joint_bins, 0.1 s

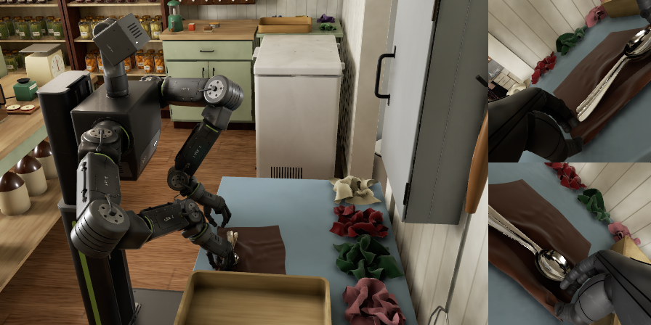R joints 80 73 -119 137 22 -57 81, 370 -231 792, -7 -1 -100, 99 14 -7, 17, tips 13 24 104, 20 54 106, 6 54 106, -9 34 56, -18 33 50. L joints 105 -21 -138 125 48 -80 163, 332 -32 790, 12 1 -99, -99 -6 -13, 12, tips 13 -28 103, 19 -52 104, 5 -53 104, -8 -34 54, -18 -33 49. Torso joints 676. Base. Camera 596 -1253 1675, -13 87 -47, 99 13 -3

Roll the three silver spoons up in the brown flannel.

128 127 128 127 128 129 128 54 128 128 128 128 128 128 128 128 128 128 128 128 128 128 128 125 130 128 127 126 126 125 60 128 128 128 128 128 128 128 128 128 128 128 128 128 128 128 128 128 128 128
